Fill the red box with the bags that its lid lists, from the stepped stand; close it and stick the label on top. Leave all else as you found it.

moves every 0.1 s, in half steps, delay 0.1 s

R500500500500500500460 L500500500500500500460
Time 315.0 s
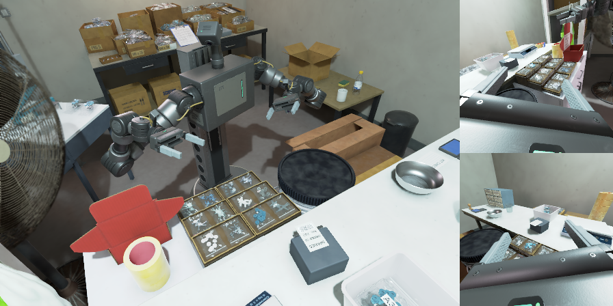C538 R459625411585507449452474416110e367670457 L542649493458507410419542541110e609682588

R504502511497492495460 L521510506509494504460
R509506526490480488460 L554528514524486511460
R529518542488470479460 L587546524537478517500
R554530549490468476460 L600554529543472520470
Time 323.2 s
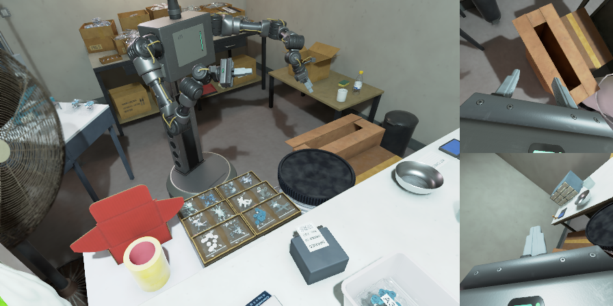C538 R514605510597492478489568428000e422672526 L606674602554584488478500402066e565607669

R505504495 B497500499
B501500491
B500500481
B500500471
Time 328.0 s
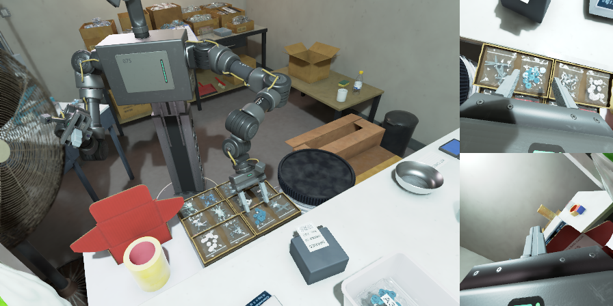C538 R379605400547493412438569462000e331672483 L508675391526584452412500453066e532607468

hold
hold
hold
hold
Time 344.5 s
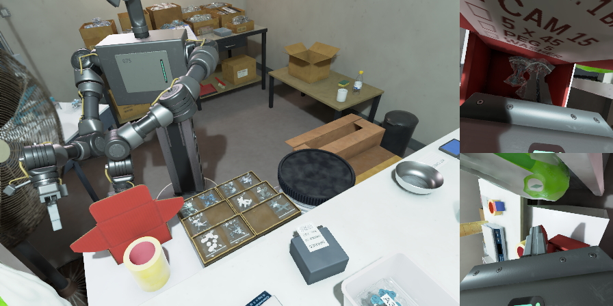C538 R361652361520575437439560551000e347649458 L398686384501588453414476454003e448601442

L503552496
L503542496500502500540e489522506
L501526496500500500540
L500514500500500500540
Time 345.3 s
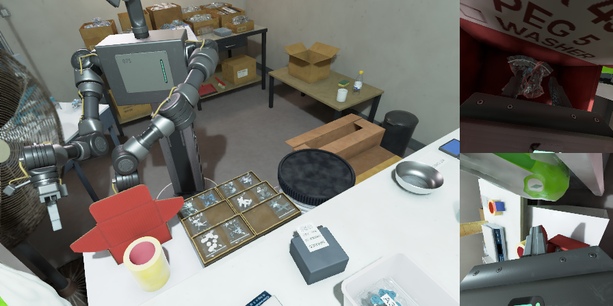C538 R361652362520575437439560551000e347649458 L399699383500589454414476454052e445609444

hold
hold
L499470504
L497440507
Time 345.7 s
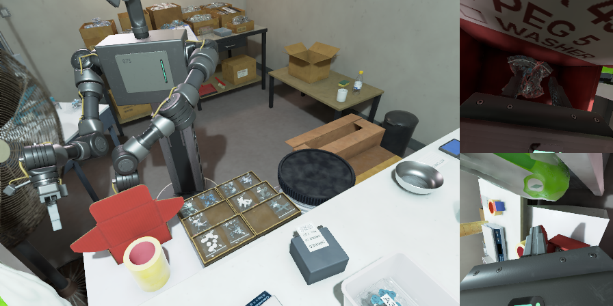C538 R361652361520575437439560551000e347649458 L399699383500589454414476454052e445609444

L497412507498498500500
L500408512
L516412521498504498500
L539422534499510494514
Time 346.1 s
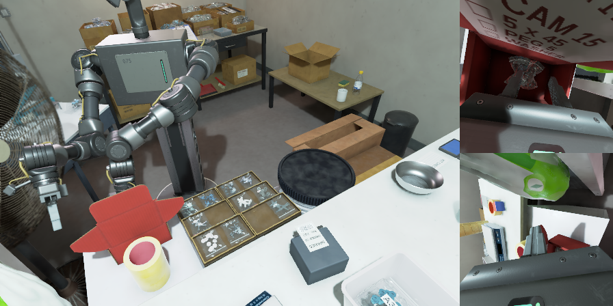C538 R361652362520575437439560551000e347649458 L398686384500588453415475454052e449600442

L571450546499516492500
L591476556499520492500
L607494561500522490500e616476497
L606498563500522490500e611476504
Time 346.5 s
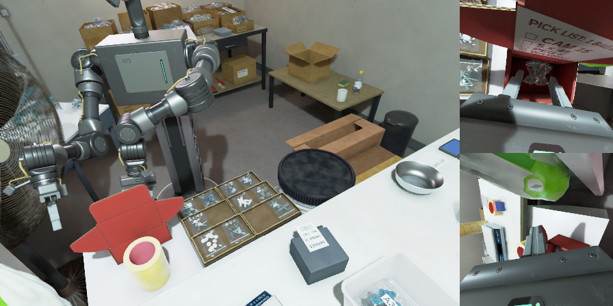C538 R361652362520575437439560551000e347649458 L411674393499588452409479464052e464591440

L606500563500522490500e608476510
L604502564500524490500
L604508566500524490500
L599518567502518490500
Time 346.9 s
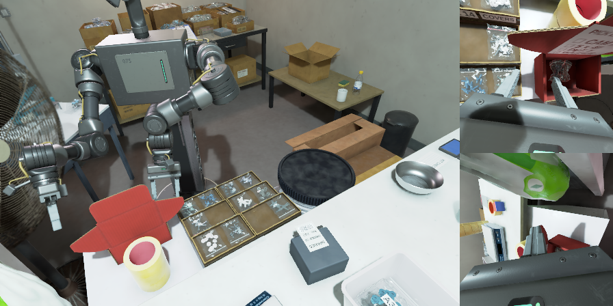C538 R361652361520575437439560551000e347649458 L431674405498587451404485478066e485586441

L591528566506498491500
L582538564508478489500
L571548564510464490500e483504495
L566556563510462488500e463502489
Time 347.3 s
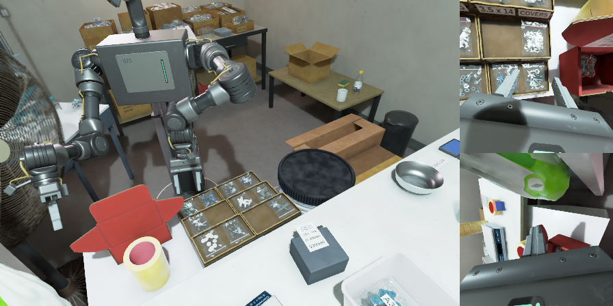C538 R362652362520575437438560551000e347649458 L448680418504589454404491475066e498588445

L560554558510464490500e466508488
L552546550510468492500e470512488
L533530533507480495500e481508492
L514512515
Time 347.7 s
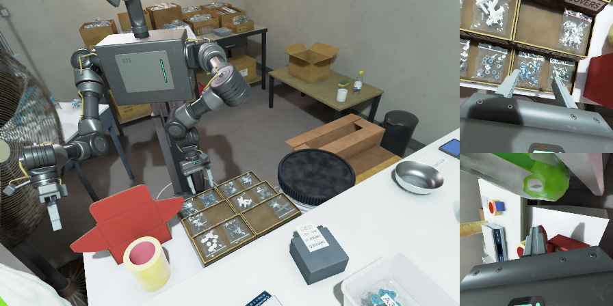C538 R361653362520575437439560551000e347649458 L458689428519591462411499453066e492589443

L502500502500498498500
hold
hold
L500500500
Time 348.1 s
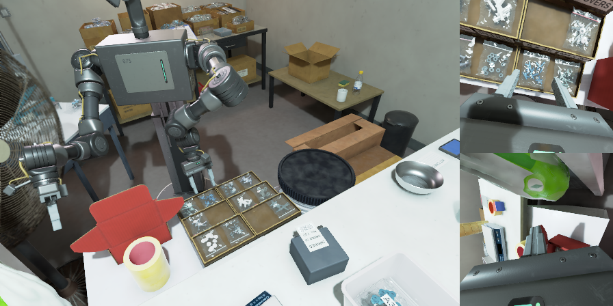C538 R361652362520575437439560551000e347649458 L459690429521591463412500452066e491589443

L503510496
L506524487
L512540482
L514548478500502500500
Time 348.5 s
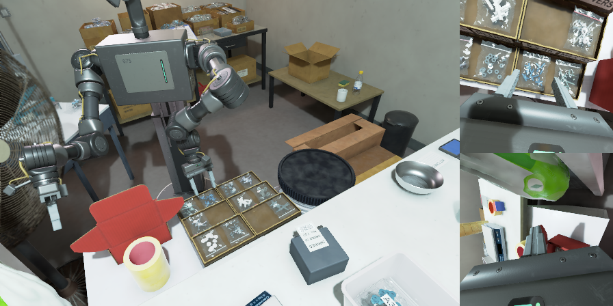C538 R361652362520575437439560551000e347649458 L460692428521591463412500452066e491591443

L511550484
L506544489
L501534496500500500460
L498520500500500500460
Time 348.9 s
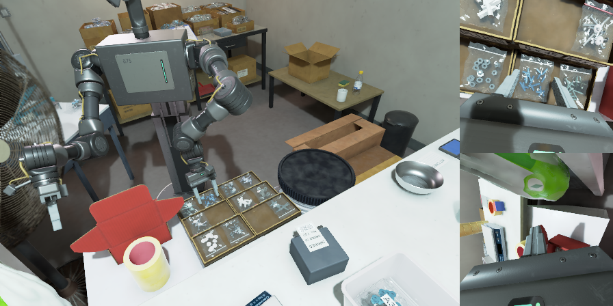C538 R361652361520575437439560551000e347649458 L462701425520591463412500452066e494598444

L498510500500500502460
L500504500500500502490
L500502500500500500490
L500500502500500500490
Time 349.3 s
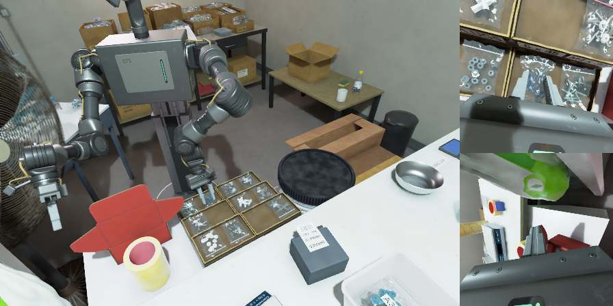C538 R361652362520575437439560551000e347649458 L462703425520591463412500452040e494600444

L500500502500500500490
L500500500500500500490
L500500500500500500490
L500500500500500500490
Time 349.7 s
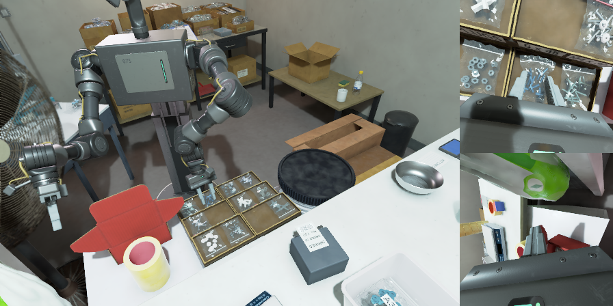C538 R361652362520575437439560551000e347649458 L462703425520591463412500452037e494600444

L500500500500500500490
L500500500500500500490
L500500500500500500490
L500500500500500500491
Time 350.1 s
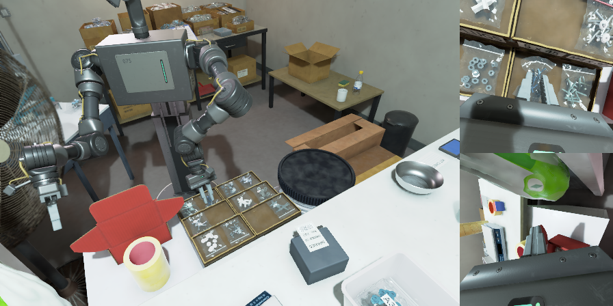C538 R361652362520575437439560551000e347649458 L462703425520591463412500452019e494600444

L500500500500500500493
L500500500500500500495
hold
hold
